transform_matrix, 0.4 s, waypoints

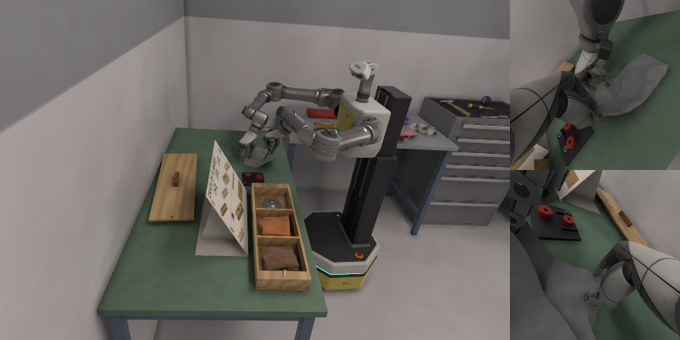R 647 12 22, 0 0 -100, 76 65 0, 22, tips 14 25 134, 16 78 136, 7 47 80, -11 43 71. L 530 84 102, 0 0 -100, -90 43 0, 0, tips 17 -43 135, 18 -57 136, 7 -48 68, -11 -47 60. Base. Camera 828 1554 866, -13 -85 -51, -99 11 7
right matrix: -0.647 0.762 0.003 0.647 0.762 0.647 -0.002 0.012 -0.004 0.001 -1.000 0.022; gripper: 0.022; thumb: 0.014 0.025 0.134; index: 0.016 0.078 0.136; middle: 0.007 0.047 0.080; ring: -0.011 0.043 0.071
left matrix: -0.431 -0.902 0.000 0.530 -0.902 0.431 -0.004 0.084 0.004 -0.001 -1.000 0.102; gripper: 0.000; thumb: 0.017 -0.043 0.135; index: 0.018 -0.057 0.136; middle: 0.007 -0.048 0.068; ring: -0.011 -0.047 0.060
base: 0.000 0.000 0.000

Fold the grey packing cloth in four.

right matrix: -0.647 0.763 0.003 0.647 0.763 0.647 -0.003 0.012 -0.004 0.001 -1.000 0.015; gripper: 0.020; index: 0.016 0.076 0.135; middle: 0.006 0.048 0.080
left matrix: -0.431 -0.902 0.000 0.530 -0.902 0.431 -0.003 0.084 0.003 -0.001 -1.000 0.102; thumb: 0.021 -0.074 0.121; index: 0.023 -0.026 0.120
